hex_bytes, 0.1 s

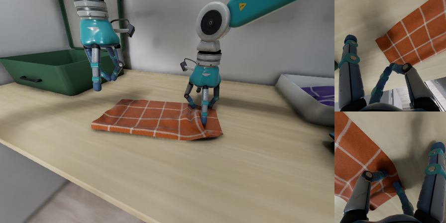R 105 200 330, 0 100 0, 99 0 -15, 23, tips 0 -19 123, 95 0 110, 0 17 122, -96 0 108. L -157 106 329, 0 100 0, 100 0 8, 0, tips 0 7 122, 86 0 116, 0 -4 122, -87 0 116. Base. Head 4 34. Camera 1014, 0 56 83, 100 0 0

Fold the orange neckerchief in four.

7FE8157FD800800800B178007F180380080080080080F802800800800800800800800800800FFF800800800800800800800800800800800800800800800800800
